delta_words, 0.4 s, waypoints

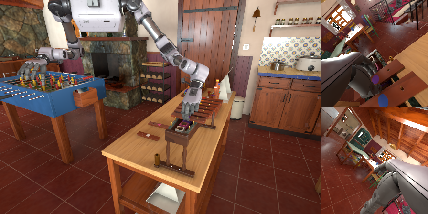R -644 205 871, -1 87 -50, 13 -49 -86, 96, tips 15 -12 123, 26 105 124, 5 106 125, -16 106 122, -40 102 103. L 129 354 746, 2 100 1, 48 -1 88, 29, tips 14 -24 124, 22 -68 125, 5 -68 125, -12 -43 56, -28 -40 51. Base. Camera 574, 0 38 92, 100 1 0

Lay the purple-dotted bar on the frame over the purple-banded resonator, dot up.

R right 0t500500500r500500500 L right 0 tipaway 0 open 8t500503500i500497500m500497500r500500500l500500500 B500500500
